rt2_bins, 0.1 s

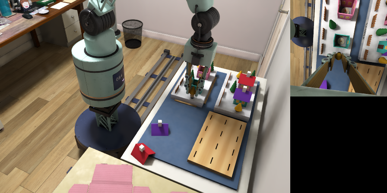R 611 -106 889, -1 -1 -100, 100 1 -1, 30. Camera 808 -1013 1629, -33 68 -66, 90 44 0

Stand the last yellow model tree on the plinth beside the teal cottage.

0 128 128 127 128 128 128 215
